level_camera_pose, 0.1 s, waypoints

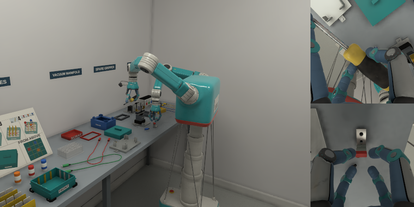R 23 629 1750, -1 100 0, 26 0 -97, 31, tips 0 -22 123, 22 0 123, 0 22 123, -22 0 123. L -141 422 1580, 0 100 0, -93 0 38, 21, tips 0 16 122, 86 0 117, 0 -18 123, -83 0 119. Base. Camera 1549, 1 27 96, 100 -4 0
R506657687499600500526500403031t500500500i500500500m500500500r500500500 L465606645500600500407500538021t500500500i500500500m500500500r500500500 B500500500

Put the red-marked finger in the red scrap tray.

R505664688500600500527500404031 L465605645500600501407500538006t500475484i496500502m500536472r503500502 B499500500
